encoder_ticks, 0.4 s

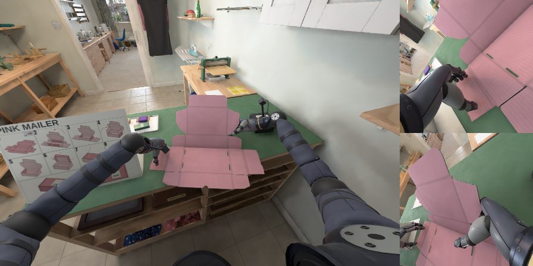R joints 31 45 -12 79 90 -69 41, 605 -297 90, -5 91 -40, 91 -13 -40, 86, tips 14 -4 124, 21 97 125, 4 97 125, -13 98 122, -28 97 106. L joints 53 29 -60 101 38 -74 33, 574 68 29, 1 3 -100, -90 43 0, 72, tips 15 -5 126, 21 -92 126, 4 -93 125, -13 -94 122, -27 -95 107. Torso joints 679. Base. Head -14 42. Camera 132 -21 547, 72 -18 -67, -24 -97 0
2400,2558,1909,2942,3074,1262,2512,86,14,-4,124,21,97,125,4,97,125,-13,98,122,-28,97,106,2650,2382,1369,3197,2481,1206,2428,72,15,-5,126,21,-92,126,4,-93,125,-13,-94,122,-27,-95,107,679,0,0,2048,1889,2526

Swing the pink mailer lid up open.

2406,2553,1905,2932,3071,1261,2508,86,15,-4,124,21,97,125,4,97,125,-13,98,122,-28,98,106,2623,2396,1341,3178,2459,1265,2415,65,15,-1,125,21,-92,126,4,-92,125,-13,-93,122,-27,-95,106,679,0,0,2048,1888,2525
